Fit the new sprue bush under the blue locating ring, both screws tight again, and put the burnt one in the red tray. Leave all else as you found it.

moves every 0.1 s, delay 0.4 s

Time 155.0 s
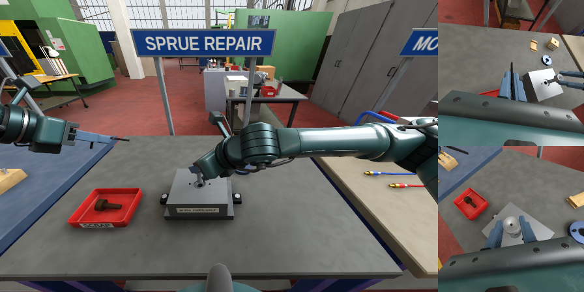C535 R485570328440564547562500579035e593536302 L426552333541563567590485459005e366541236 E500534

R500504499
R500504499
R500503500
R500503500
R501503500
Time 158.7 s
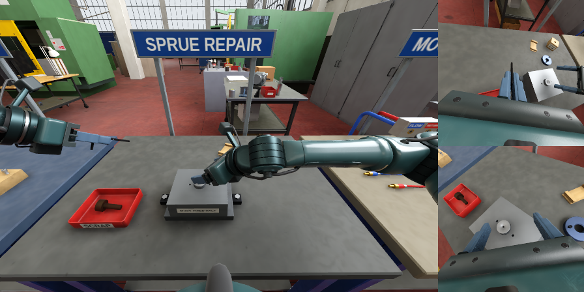C535 R494577334440564548563499578100e601540298 L426553333541563567590485459005e366541236 E500534

R536512533
R535517532500501500500
R532520531
R528522529500501500500
R520524522
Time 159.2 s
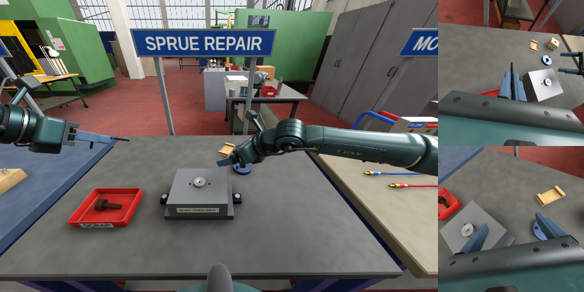C535 R511577351441564549564500577100e609539291 L426552333541563567590485459005e366541236 E500534

R512526516500501499500
R504525510e494508505
R500524507e494507505
R498520504e495506504
R498516502
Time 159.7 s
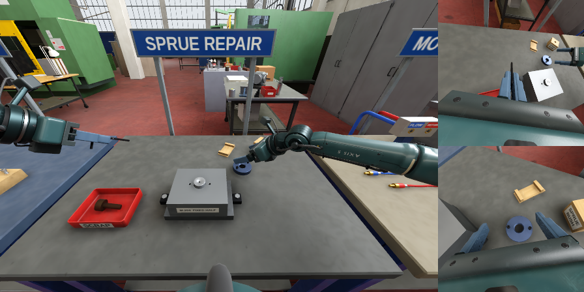C535 R525590365442564550565500576100e612546288 L426552333540563567590485459005e366541236 E500534

R499508501
hold
hold
R499506501500500500496
R499512501
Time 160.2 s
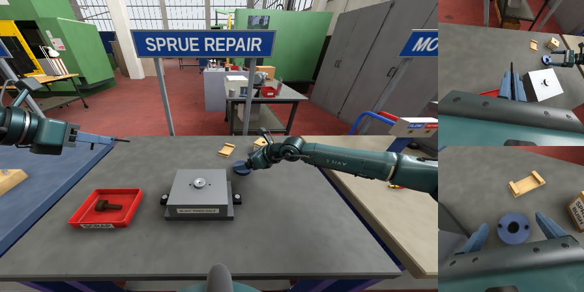C535 R525600368442565550566500576100e610549290 L426553333540563567590485460005e366541236 E500534

R499516501
R499513501
R499510500
R500507500
R500504500
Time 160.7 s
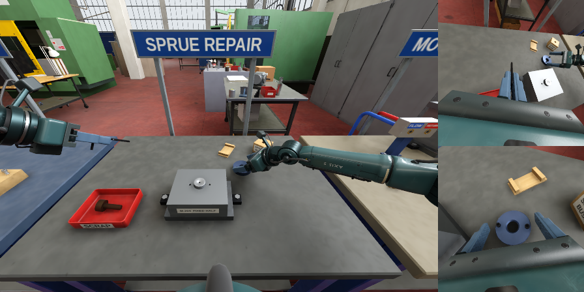C535 R524603368442565550566500576096e609551290 L426553333540563567590485460005e366541236 E500534

hold
hold
R500500500500500500460
R501500500500500500460
R501500500500500500460
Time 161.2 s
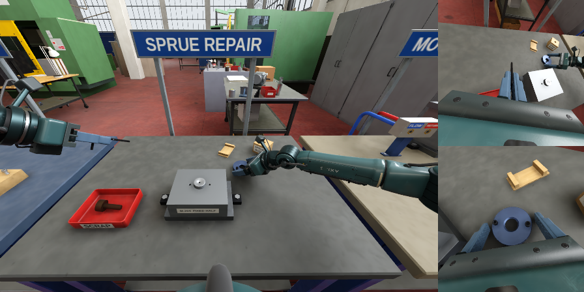C535 R524607368442565550566500575096e608553291 L426553333541563567590485459005e366541236 E500534

R500499500500500500460
R500499500500500500460
R500499500500500500490
R500499500500500501490
R500499500500500501490
hold
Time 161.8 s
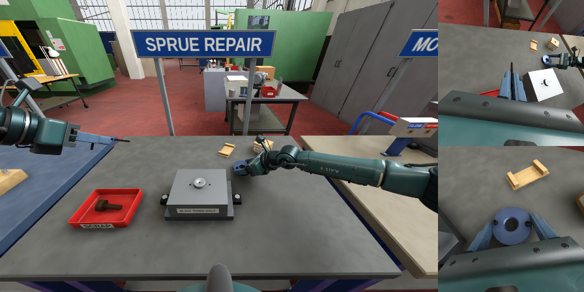C535 R524607368442565550566500576079e608553291 L426553333541563567590485459005e366541236 E500534

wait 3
R500494500
R500486500
R498474499
R496466496
R492458493e504480499
R489454490e503478499
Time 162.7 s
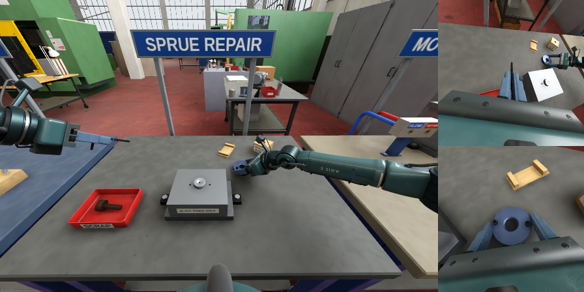C535 R524607368442565550566500576079e609553291 L426553333540563567590485459005e366541236 E500534

R486456487500501500500e501480500
R484462485500503500500e499482501
R480473480500506500500
R475482476501510500500
R471491472501513500500
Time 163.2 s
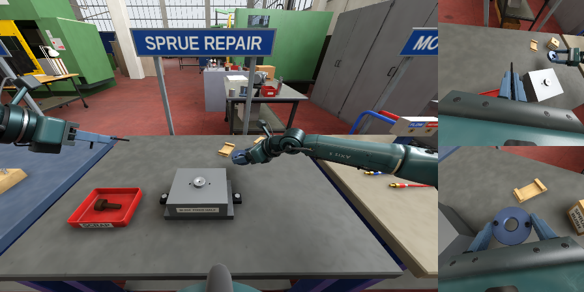C535 R521587364442565550566500575079e610543290 L426552333541563567590485459005e366541236 E500534

R469495470500515501500
R469498469500516501500
R469498469501517501500
R468497468501517501500
R469498468500516501500e450498523
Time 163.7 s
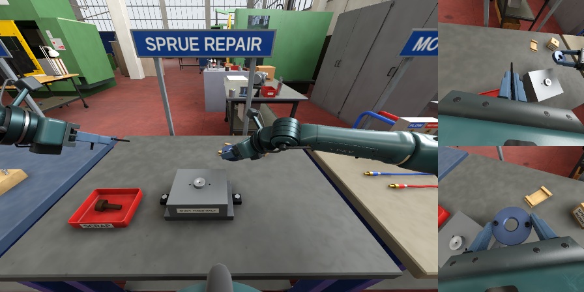C535 R510577354450565558575499566079e606539293 L426553333540563567590485460005e366541236 E500534

R471499470500515501500e447495519
R475500473500513500500
R482504480500510500500
R488506487500507501500
R494510493
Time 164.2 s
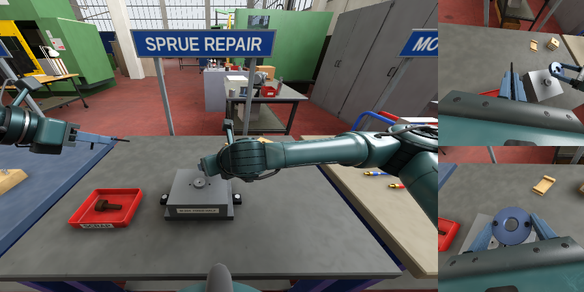C535 R493577336471565571592500539079e580539307 L426553333540563567590485460005e366541236 E500534

R497510497500501500500
R500506499
R500501499501500500500
hold
hold
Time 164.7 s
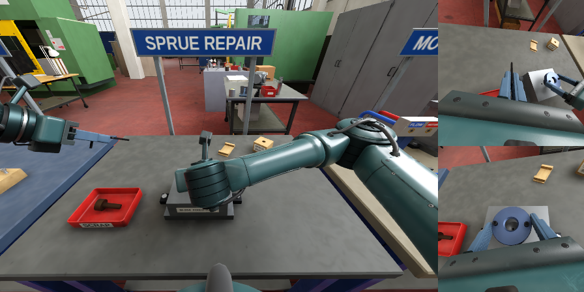C535 R485580329480565574597500526079e567540310 L426552333540563567590485459005e366541236 E500534

hold
R500500499
R501501499
R501502499500501500500
R500501500
R499501500
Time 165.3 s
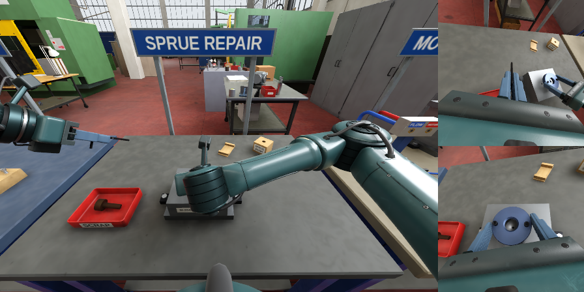C535 R485581329480564574597500526079e567541310 L426552333541563567590485459005e366541236 E500534

R500501499
R501501499
R500501499
R500501500
R500502500
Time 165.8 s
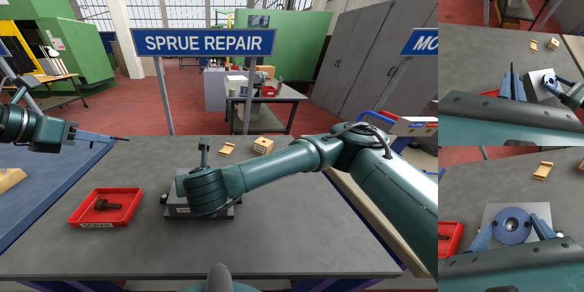C535 R485583329481565574597500525079e567542310 L426552333541563567590485460005e366541236 E500534

R501503500
R500503499
R500502499
R500502499
R500502500
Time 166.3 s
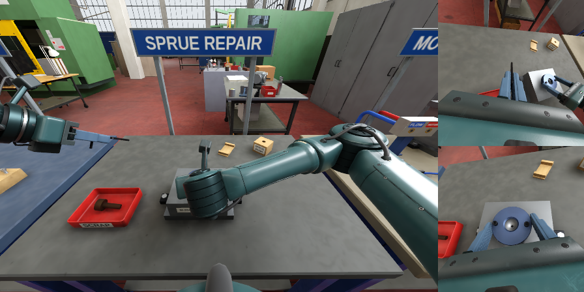C535 R485584329481565574597500525079e567543310 L426552333541563567590485459005e366541236 E500534

R500502500
hold
R500499500
hold
hold
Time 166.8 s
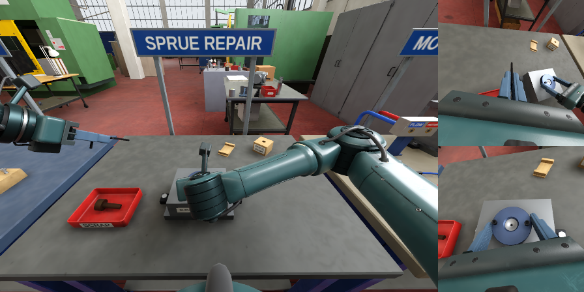C535 R485586329481564574597500525079e567543310 L426552333540563567590485459005e366541236 E500534

hold
hold
hold
R500500500500500500519
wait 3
R501500499
R501493498
R501485498500500500460
